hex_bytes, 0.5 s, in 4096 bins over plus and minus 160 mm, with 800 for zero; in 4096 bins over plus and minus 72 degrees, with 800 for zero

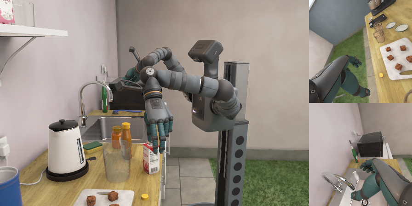R -176 205 1374, -76 64 9, 12 0 99, 80, tips 14 -1 124, 21 94 126, 4 94 125, -13 95 122, -27 93 108. L -3 301 731, 0 100 0, -28 0 96, 80, tips 15 0 125, 23 -94 125, 6 -94 125, -10 -40 66, -22 -39 59. Camera 474, 0 23 97, 100 0 0

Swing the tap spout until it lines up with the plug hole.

8027FC7C08008008002BB8008008008008008008008008008008008008008008008008008008008008002CD800800800800800800800800800800800800800800800
